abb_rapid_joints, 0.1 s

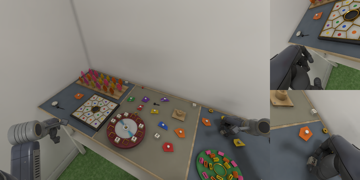R joints 76 57 -82 80 63 -55 -13, 530 -414 800, -1 0 -100, 98 21 0, 6, tips 15 31 124, 15 61 125, 7 44 70, -10 40 63, -21 40 56. L joints 101 17 -67 114 16 -83 5, 384 413 839, 0 0 -100, -86 -50 0, 25, tips 16 -19 106, 16 -75 107, 6 -44 74, -10 -40 66, -21 -39 60. Torso joints 542. Base. Camera 116 -14 1413, 74 12 -66, 14 -99 -2
T_ROB_R: MoveAbsJ [75.8,56.9,-81.8,79.9,62.8,-55.2,-12.9], vmax, fine, tool0;
T_ROB_R: g_MoveTo 6.2;
T_ROB_R: Set_thumb [14.8,31.0,124.0];
T_ROB_R: Set_index [15.5,60.6,125.1];
T_ROB_R: Set_middle [6.7,43.7,69.9];
T_ROB_R: Set_ring [-9.7,40.2,62.6];
T_ROB_R: Set_little [-20.8,39.8,56.1];
T_ROB_L: MoveAbsJ [100.8,17.3,-67.4,113.9,16.2,-83.0,4.9], vmax, fine, tool0;
T_ROB_L: g_MoveTo 25.2;
T_ROB_L: Set_thumb [16.1,-19.1,106.2];
T_ROB_L: Set_index [16.4,-74.8,107.4];
T_ROB_L: Set_middle [6.1,-43.7,74.2];
T_ROB_L: Set_ring [-9.8,-40.4,66.3];
T_ROB_L: Set_little [-21.2,-39.3,59.6];
Set_torso [542.1];
Set_base [0.0,0.0,0.0];

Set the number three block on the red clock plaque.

T_ROB_R: MoveAbsJ [75.8,56.9,-81.8,80.0,62.8,-55.2,-12.8], vmax, fine, tool0;
T_ROB_R: g_MoveTo 0.0;
T_ROB_R: Set_thumb [16.0,45.5,119.4];
T_ROB_R: Set_index [17.6,46.4,120.3];
T_ROB_R: Set_middle [6.7,43.7,66.9];
T_ROB_R: Set_ring [-9.7,40.2,59.6];
T_ROB_R: Set_little [-20.4,39.5,54.7];
T_ROB_L: g_MoveTo 25.5;
T_ROB_L: Set_thumb [15.9,-18.3,106.6];
T_ROB_L: Set_index [15.8,-74.7,107.5];
T_ROB_L: Set_middle [6.1,-44.0,74.8];
T_ROB_L: Set_ring [-9.8,-40.5,66.8];
T_ROB_L: Set_little [-21.4,-39.3,60.0];
